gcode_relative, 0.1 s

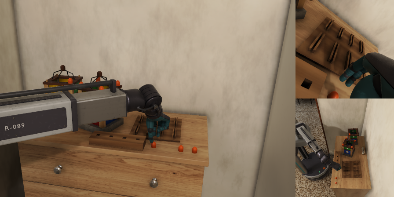R 440 -579 997, 0 0 -100, 92 -40 0, 40, tips 15 20 122, 24 75 123, 7 75 123, -8 31 79, -18 32 70. Base. Camera -540 -489 1492, 94 -6 -33, -5 -100 3

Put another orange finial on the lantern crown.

G91 G1 X0.2 Y0.1 Z-4.1 A0.0 B0.0 C0.0 S35.6
M100 (thumb) -0.1 2.2 0.0
M100 (index) 0.0 -2.8 0.0
M100 (middle) 0.0 -3.4 0.2
